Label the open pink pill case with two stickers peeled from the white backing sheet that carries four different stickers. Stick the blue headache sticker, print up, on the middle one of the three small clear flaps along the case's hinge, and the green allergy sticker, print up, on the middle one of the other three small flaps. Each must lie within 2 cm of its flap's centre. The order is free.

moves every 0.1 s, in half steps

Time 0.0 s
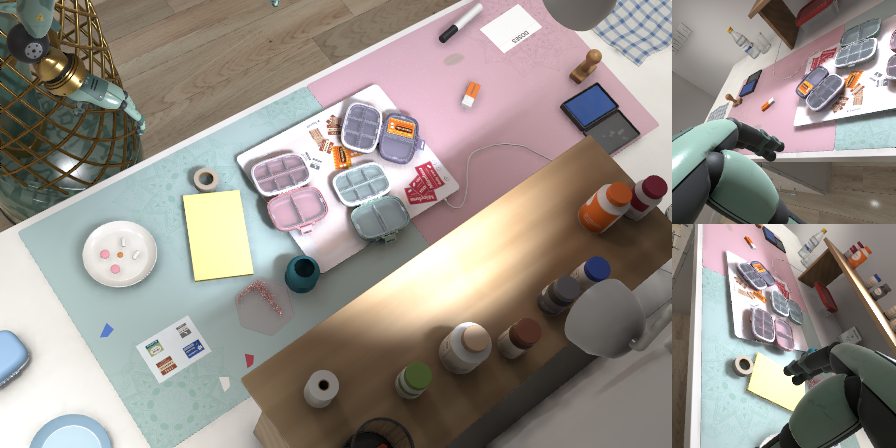C563 R459791431500600500599500485081t513490603i518589604m503590605e441707467 L511789501500600500401500515081t513510603i518411604m503411605e475724556

R498500503 L498500503
Rm500499500
Ri498500500m500484499
Ri496500500m500463488
Ri496500500m501454468
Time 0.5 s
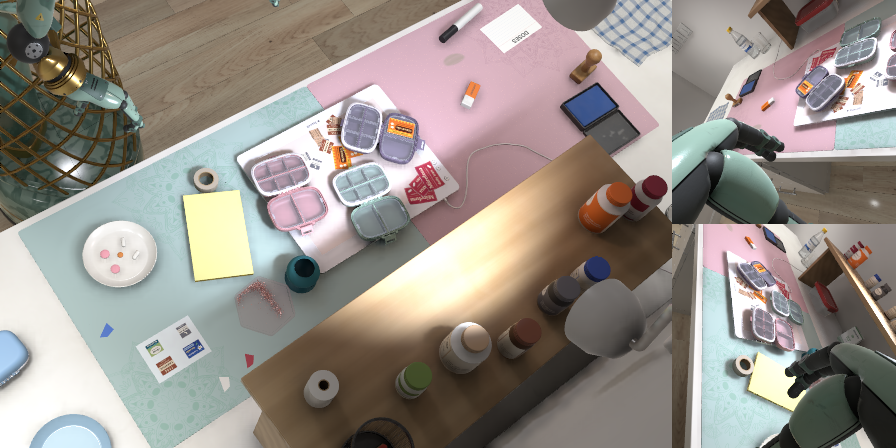C563 R459791431500600500599500485073t513490603i515589604m503561599e441707467 L511789501500600500401500515081t513510603i518411604m503411605e475724556

Ri497500500m502466463
hold
hold
Rm500499494
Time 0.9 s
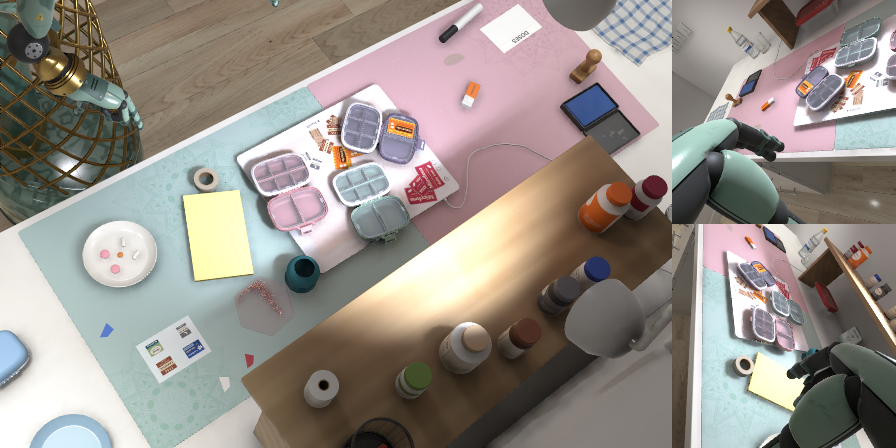C563 R459791431500600500599500485061t513490603i513589604m505537566e441707467 L511789501500600500401500515081t513510603i518411604m503411605e475724556

R497498501t500501500
R501498491500508496500t500504501i500496501m500500497e509506494
R507496476502522489500t500507501e518512485
R511496467504528486500t500507501i500493501e519512481
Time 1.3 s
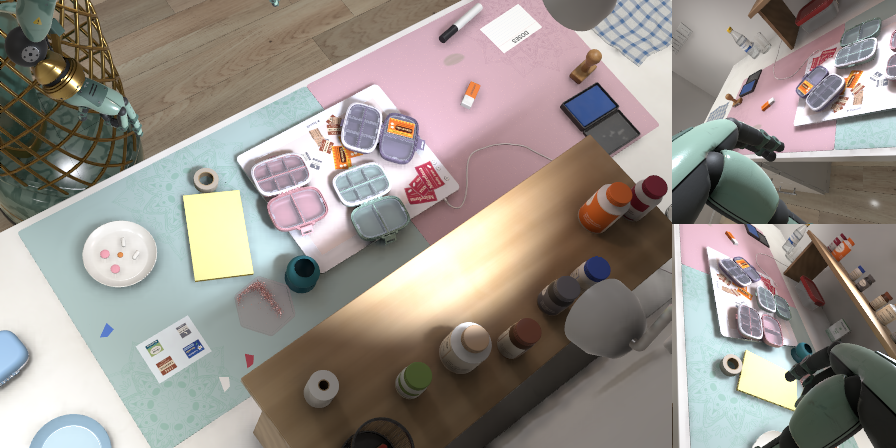C563 R460790427505600501597495475053t513495604i513585605m505537562e443708466 L511789501500600500401500515081t513510603i518411604m503411605e475724556

R513496463505530484500t500503501i500497501e509510477
R513496463505530484500t500502500i500498500m500500499e504506479
R512494465503530483500i500498500
R509494466502532485500
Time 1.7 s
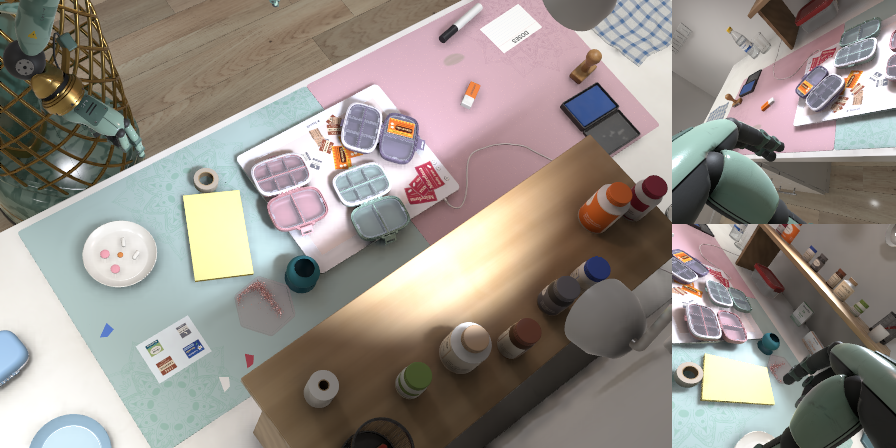C563 R464789418518598502587485453048t513498605i513581605m505537562e443710461 L511789501500600500401500515081t513510603i518411604m503411605e475724556

R511496467504532486500
R514496466505530484500m500500501
R512496465503530483500
R511496467502530485500
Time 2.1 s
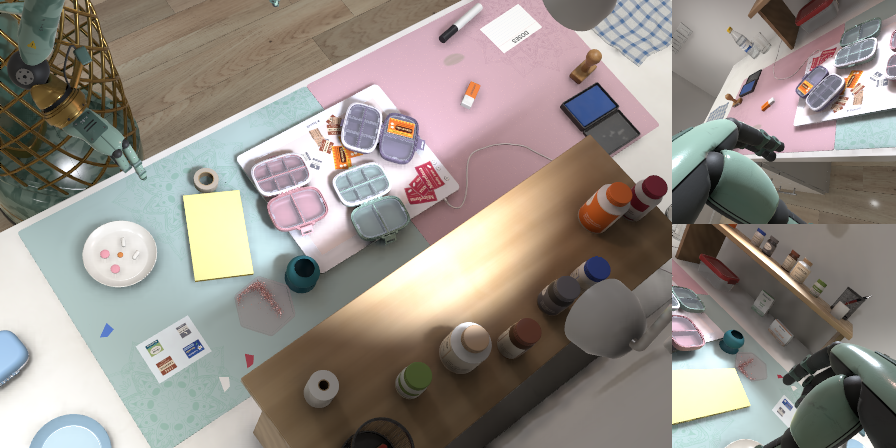C563 R467789410529596500571478433048t513498604i513580605m505537562e444711457 L511789501500600500401500515081t513510603i518411604m503411605e475724556

R511496467504530486500
R511494467504530486500
R511494467503530483500
R511496467503530483500
